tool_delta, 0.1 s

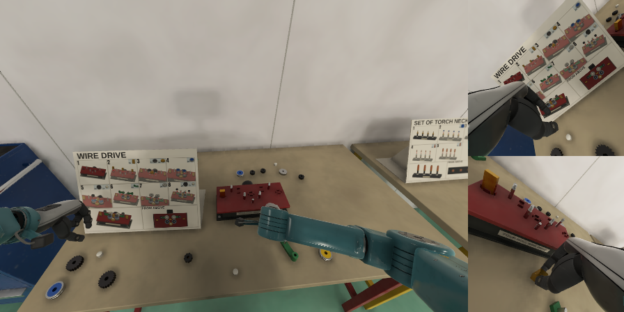R 120 565 322, 0 100 0, 39 0 92, 2, tips 15 34 124, 16 58 126, 6 44 75. L -409 437 235, 1 100 0, 11 0 -99, 9, tips 15 -29 125, 16 -64 126, 6 -43 74. Base. Camera 600, 0 61 79, 100 0 0

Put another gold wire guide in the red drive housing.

R500500500500500500498t502511496i502489495m500500497 L500500500500500500501t500501500i499501500m500500500 B500500500
